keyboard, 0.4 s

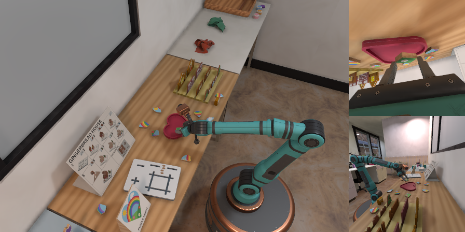R 54 1380 1122, -51 68 52, -72 -1 -69, 54. Base. Camera 1453, 1 75 66, 100 -1 0

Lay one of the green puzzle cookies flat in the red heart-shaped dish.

> d27 f6 w29 e31 x1
